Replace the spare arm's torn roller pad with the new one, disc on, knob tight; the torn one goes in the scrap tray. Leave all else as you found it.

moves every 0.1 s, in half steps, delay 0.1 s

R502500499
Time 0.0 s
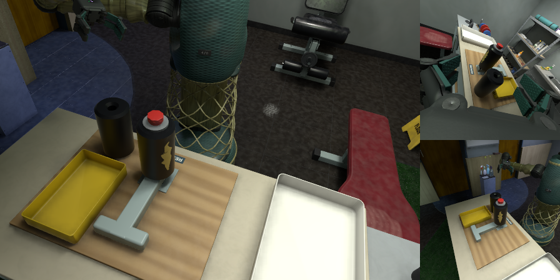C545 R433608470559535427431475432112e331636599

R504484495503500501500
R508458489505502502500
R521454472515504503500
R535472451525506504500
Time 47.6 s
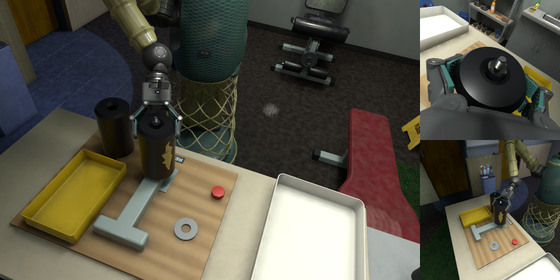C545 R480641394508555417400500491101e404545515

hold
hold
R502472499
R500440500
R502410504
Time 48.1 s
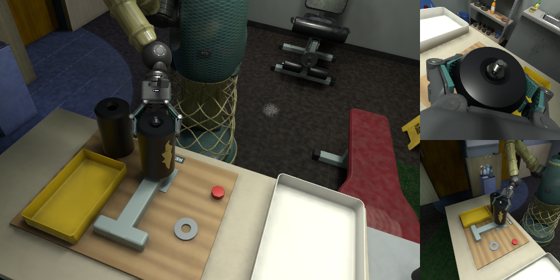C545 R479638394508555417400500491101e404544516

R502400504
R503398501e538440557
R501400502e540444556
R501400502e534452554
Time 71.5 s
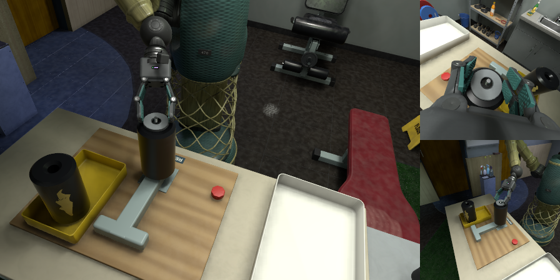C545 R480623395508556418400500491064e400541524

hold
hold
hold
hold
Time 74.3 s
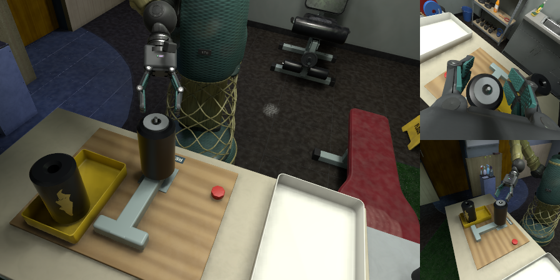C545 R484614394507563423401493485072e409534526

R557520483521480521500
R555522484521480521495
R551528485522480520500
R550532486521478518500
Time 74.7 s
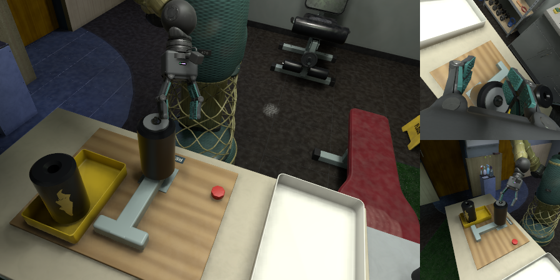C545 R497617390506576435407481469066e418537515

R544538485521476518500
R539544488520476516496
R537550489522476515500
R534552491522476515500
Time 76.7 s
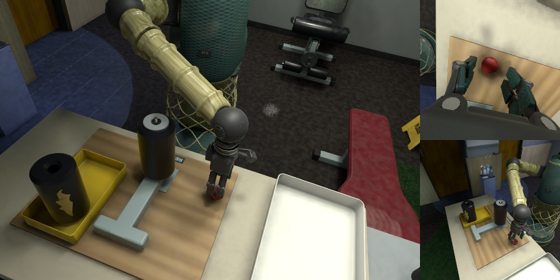C545 R527672381500600501467501406063e449589470

hold
hold
R503526501500500500491
R506548503e508516493
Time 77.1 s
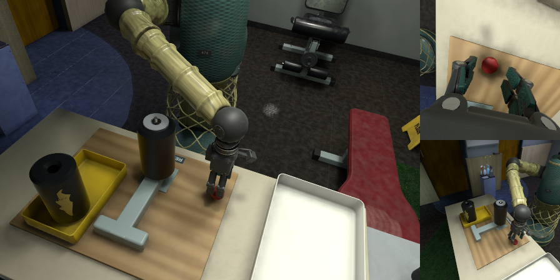C545 R527672381500600500467500406063e449589470

R505554502
R502538499
R498520501
hold
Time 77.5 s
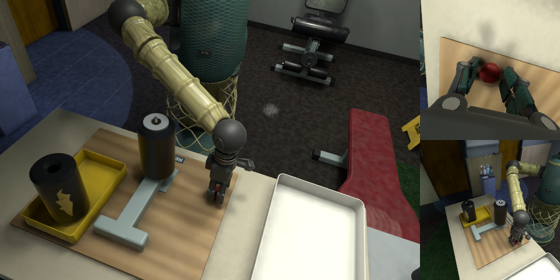C545 R528682382500600501467501406054e450593469

R503500501
R503500501498500501476
hold
hold
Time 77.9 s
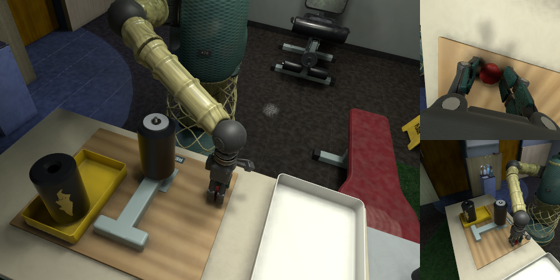C545 R528683382500600500467500406046e450593468

hold
hold
hold
R501470502500498500500
R499440503500494500500
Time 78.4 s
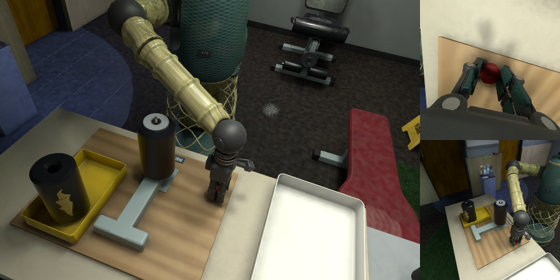C545 R528683382500600500467500406039e450593469

R493414508500484500500
R487408514500474500500
R481412520502466499500
R478420526502464499500
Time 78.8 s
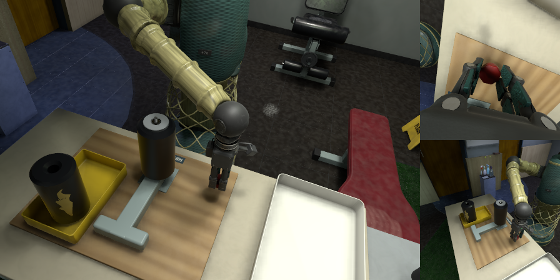C545 R526667383500600499478499402039e447586472

R474424528501464502500
R475422530501462502500
R474424528500462500500e468460525
R473428526502464499500e468466525
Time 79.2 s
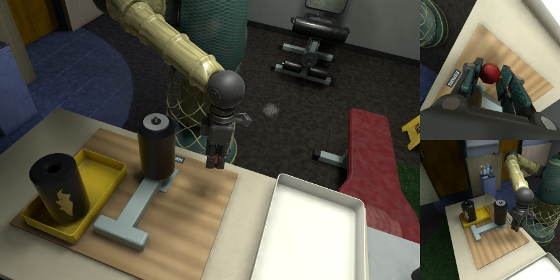C545 R521650389500600499506499400039e438578476

R468432525503464501500
R463434520501464502500
R459436516500464500500
R454438516500464500500
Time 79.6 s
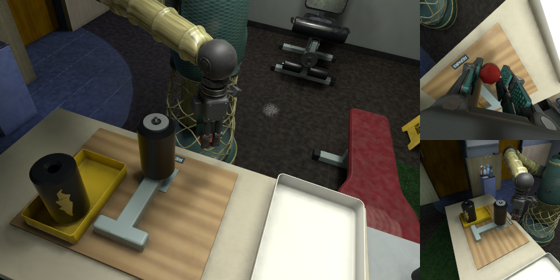C545 R514635394500600500533500406039e431571481

R449442512500462500500
R446444509501462502500
R442448507501464502500
R437452502500464500500
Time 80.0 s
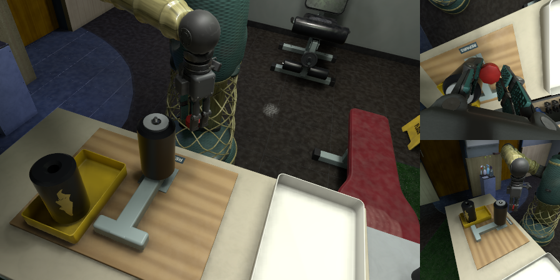C545 R503622397500600500558500419039e422569486

R432456501500464500500
R428460498501464502500
R433474498501466502500
R442492498500468500500
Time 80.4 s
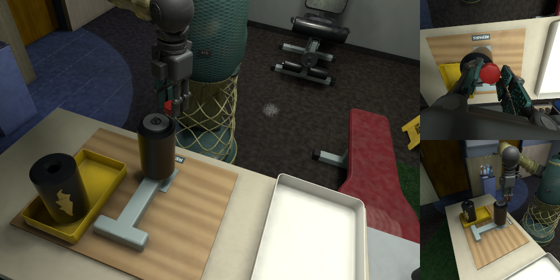C545 R488612397500600500578500437039e413568490

R461520499500478500500
R482538501501490502500
R497532499
R503514501500500500500
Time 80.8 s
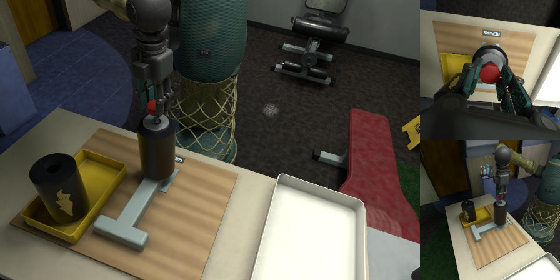C545 R479615397500600500587500451039e406572491

hold
hold
R502500499
hold
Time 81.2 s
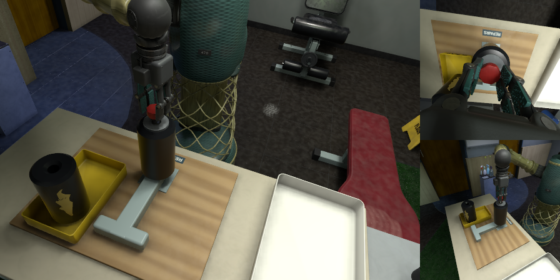C545 R479617397500600500587500451039e405572491

hold
hold
R500500500
R502500499
hold
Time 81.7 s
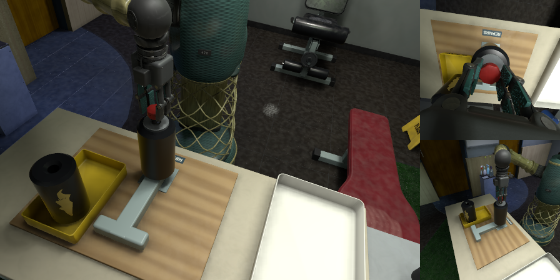C545 R480617397500600500587500451039e405572491

R503502501
R503504501
R502506499
R500508500
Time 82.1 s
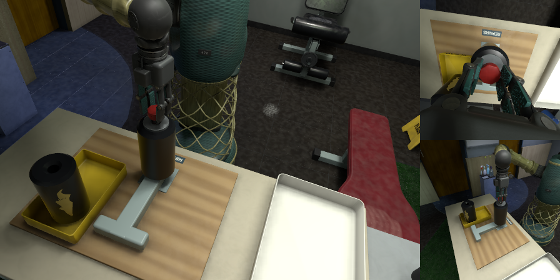C545 R480618396500600500587500451039e406573491

R500510500
R500512500
R501512502
R501512502
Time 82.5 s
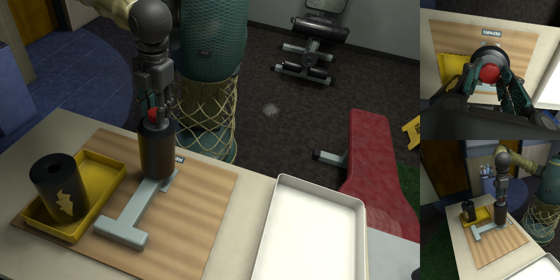C545 R480620396500600500587500451039e405574491

R501510502
R501498502
hold
hold
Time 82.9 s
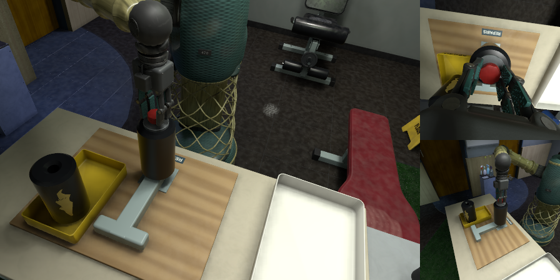C545 R480621396500600500587500451039e405574491

hold
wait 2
R501498502500542500500
R500498500500586500500
R500498500500602500500
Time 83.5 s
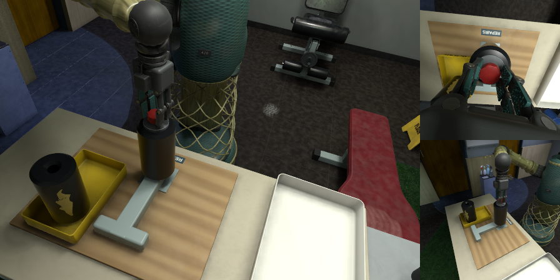C545 R480621396500600500581500441039e405573491

R502498499500602500500
R502498499500602500500
R502498499500604500500
R502498499500604500500
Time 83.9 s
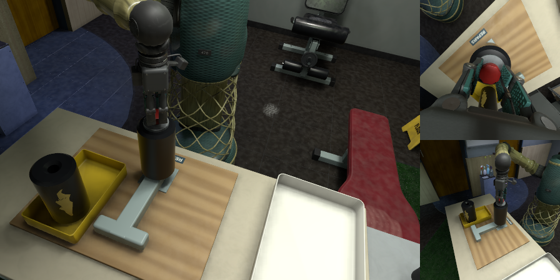C545 R480621396500600500518500402039e408567493

R502498499500602500500
R502498499499602498500e521466513
R502498499499602498500
R502498499500604500500
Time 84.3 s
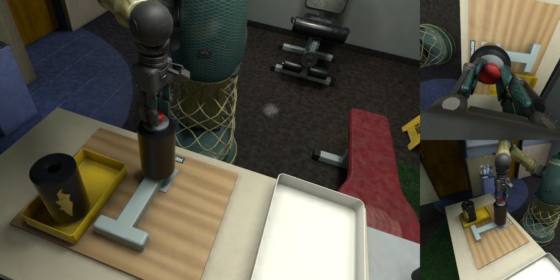C545 R480621396500600500444500417039e412561496

R502498499500602500500
R502498499500604500500
R502498499500604500500
R502498499499604498500e531466515
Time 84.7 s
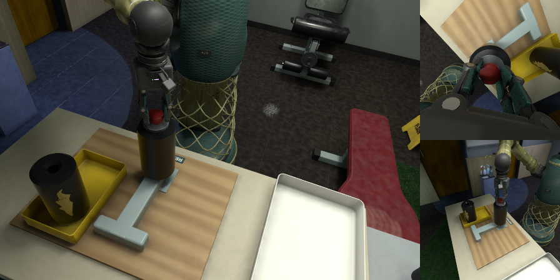C545 R480621396499600500402500480039e417555498

R502498499499602498500
R502498499499602498500
R502498499499604498500
R502498499499604498500e543466515
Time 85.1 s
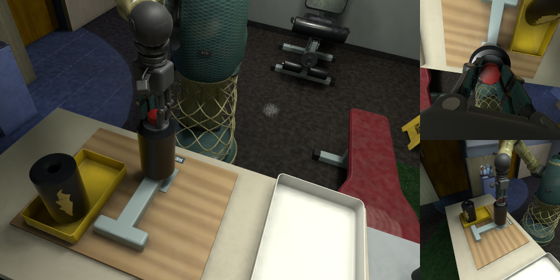C545 R479621396500600500415499553039e424548501

R502498499499602498500
R502498499500602500500
R502498499500602500500
R502498499498604501500
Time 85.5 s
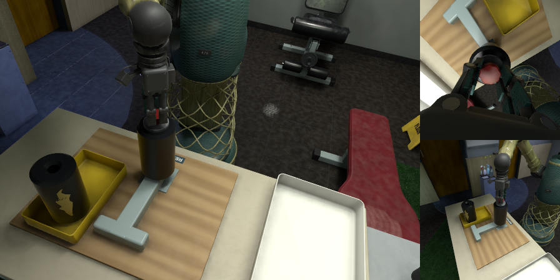C545 R479621396500600501476499597039e433541505

R502498499498596501511
R502498499500560500500e537482509
R502498499500522500500
hold
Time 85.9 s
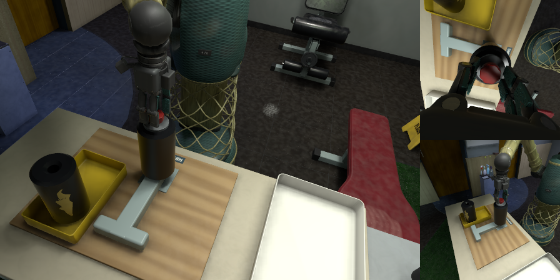C545 R480621396500600500540500592050e442536507

hold
hold
hold
hold
R501502502500458500500e449524487
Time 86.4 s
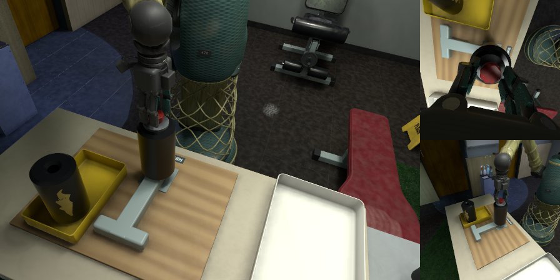C545 R479621396500600500541500591050e442536507

R503502501500414500500e390562467
R495500498500396500500e386574462
R494500497500394500500
R503498501500392500500
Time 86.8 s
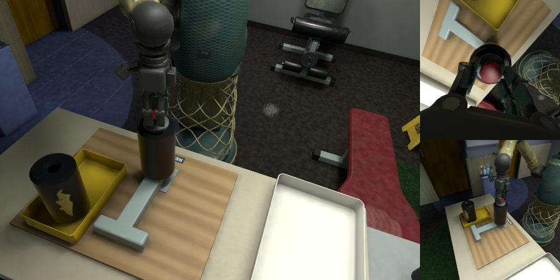C545 R479621396500600500492500600050e426546502

R506498503500394500500
R501500502500394500500
R497502499500394500500
R500500500500394500500
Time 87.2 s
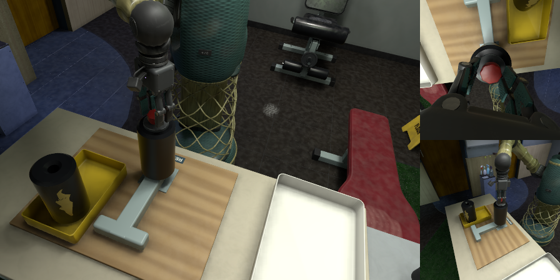C545 R480621396500600500422500563050e417554499

R503500501500394500500
R501500502500398500500
R500500500500404500500
R500500500500404500500e490514494
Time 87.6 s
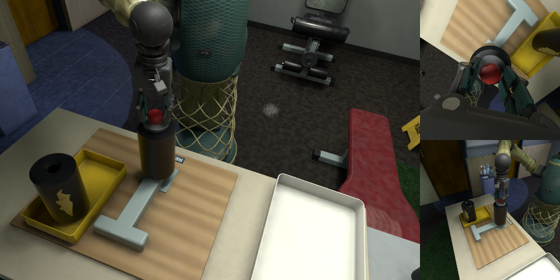C545 R480621396500600500401500489050e412561496

R501500502500398500500
R502498504500396500500
R500500500500394500500
R499502498500394500500
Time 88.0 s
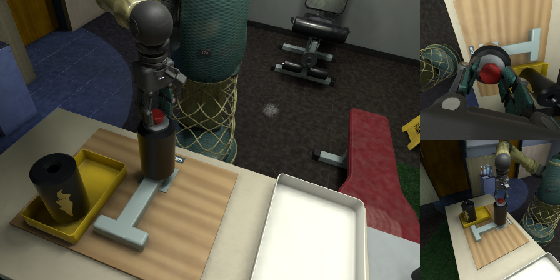C545 R480621396500600500435500424050e409566494

R500500500500392500500
R501500502500392500500
R501500502500392500500
R500502500500394500500
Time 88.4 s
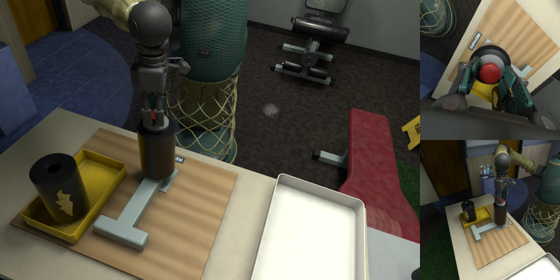C545 R480621396500600500510500401050e406572491

R500500500498394501500
R500500500498392501500
R500500500500392500500
R500500500501396502500
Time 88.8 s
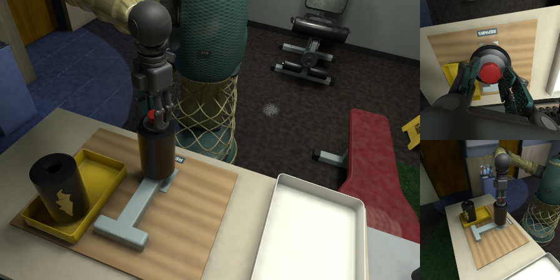C545 R480621396500600499579499439050e403578489

R502500499501396502500
R503500501500398500500
R500500500500398500500
R500500500500418500500
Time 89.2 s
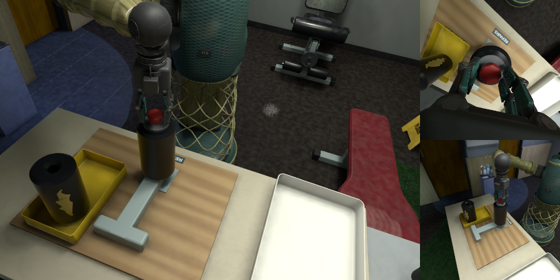C545 R480621396500600500599500512050e403583487

R502500499500456500500
hold
R501498502
R501500502500502500480
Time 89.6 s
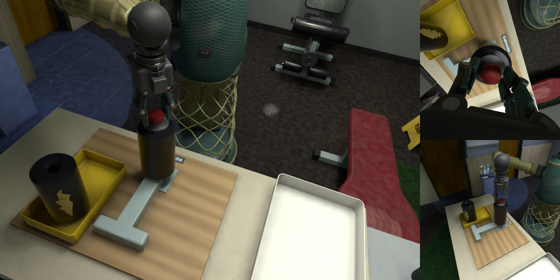C545 R480621396500600500588500548050e402585486

R500500500
hold
hold
hold
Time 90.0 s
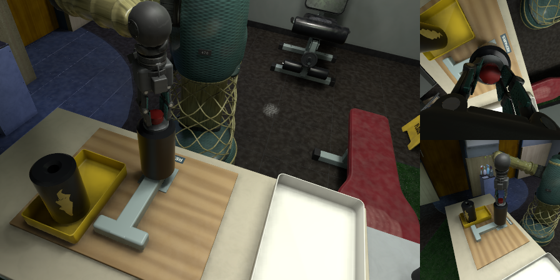C545 R480621396500600500588499548039e402585486

hold
R500500500498542501500e508462514
R500500500498586501500
R501500502500604500500
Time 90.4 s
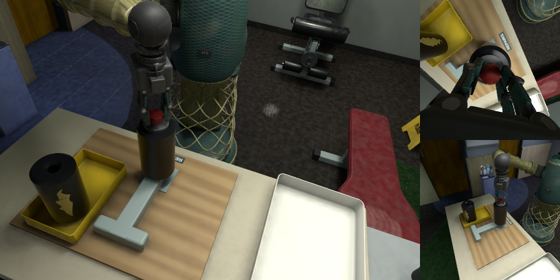C545 R480621396501600500596500528039e403582487

R501500502500604500500
R501500502500606500500
R501500502502606499500e513466511
R503500501502608499500
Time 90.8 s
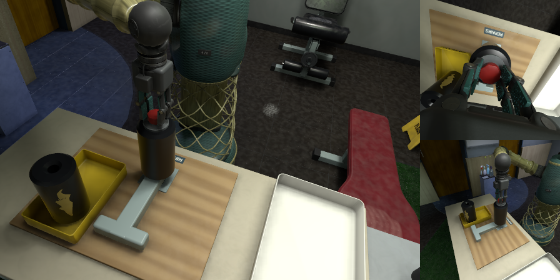C545 R480621396500600499588500452039e404576490

R503500501500608500500
R503500501500608500500
R503500501502608499500
R503498501500610500500
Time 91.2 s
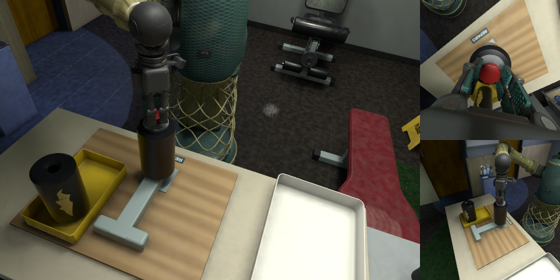C545 R480621396500600500527500404039e407569493

R503498501500608500500
R504498500502602499500e511482508
R504498500500594500500
R504498500499596498500
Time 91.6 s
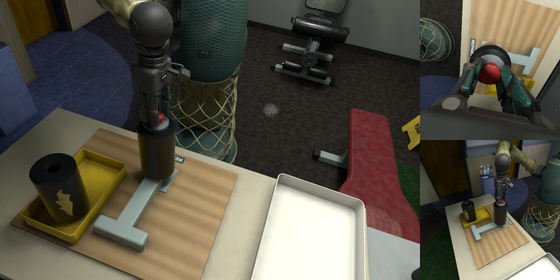C545 R480621396499600500451500413039e410563495

R504498500499602498500
R504498498499606498500
R504498498499608498500
R504498498499606498500
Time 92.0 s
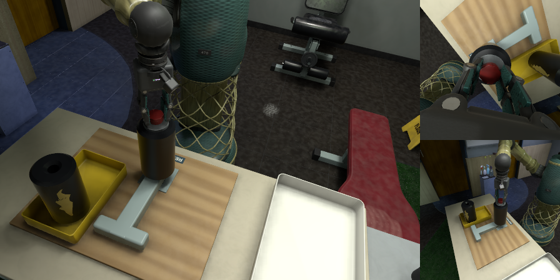C545 R480621396499600500404499471039e414557497

R504498498499608498500
R504498498499610498500
R504498498499608498500
R504498498499608498500
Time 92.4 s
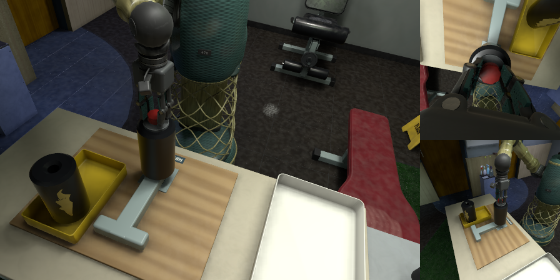C545 R480621396499600501413499550039e420551500

R504498498499608498500e542464518
R504498498499610498500
R504498498499608498500
R504498498498606501500
